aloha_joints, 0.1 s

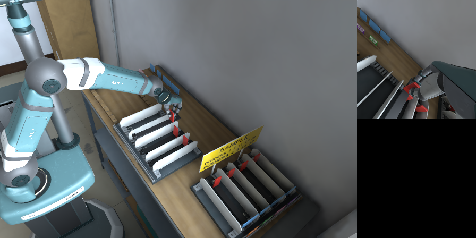R joints -89 25 97 23 -1, 53 604 178, 1 -4 -100, -1 100 -4, 1, tips 15 39 124, 24 55 125, 6 54 125. Torso joints 589. Base. Camera 675 134 948, -54 44 -72, 58 81 7
[-1.558, 0.433, 1.691, 0.410, -0.025, 0.01, 0.015, 0.039, 0.124, 0.024, 0.055, 0.125, 0.006, 0.054, 0.125, 0.589, 0.000, 0.000, 0.000]

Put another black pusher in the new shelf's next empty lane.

[-1.580, 0.447, 1.683, 0.405, -0.009, 0.00, 0.017, 0.055, 0.118, 0.022, 0.047, 0.122, 0.006, 0.046, 0.122, 0.589, 0.000, 0.000, 0.000]
